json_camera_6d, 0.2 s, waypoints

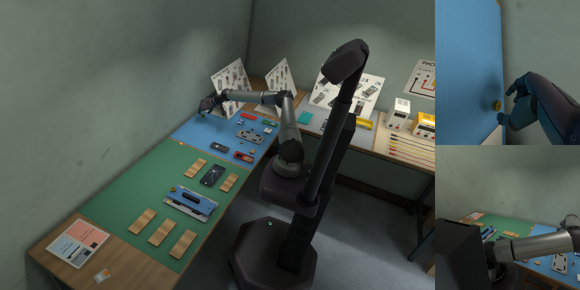R -86 -211 1823, -17 30 94, -97 10 -20, 25, tips 15 19 124, 15 74 125, 7 44 74, -10 40 66, -21 39 59. Base. Camera 1012, 5 -78 -62
{"arm": {"position": [-0.086, -0.211, 1.823], "rotation": [0.153, 0.949, -0.275, -0.974, 0.098, -0.203], "gripper": 0.025, "thumb": [0.015, 0.019, 0.124], "index": [0.015, 0.074, 0.125], "middle": [0.007, 0.044, 0.074], "ring": [-0.010, 0.040, 0.066], "little": [-0.021, 0.039, 0.059]}, "base": [0.000, 0.000, 0.000]}

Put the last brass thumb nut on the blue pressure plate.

{"arm": {"position": [-0.092, -0.207, 1.839], "rotation": [0.045, 0.957, -0.286, -0.995, 0.019, -0.095], "gripper": 0.025, "thumb": [0.015, 0.020, 0.124], "index": [0.015, 0.075, 0.125], "middle": [0.006, 0.043, 0.074], "ring": [-0.010, 0.040, 0.066], "little": [-0.021, 0.040, 0.059]}, "base": [0.000, 0.000, 0.000]}
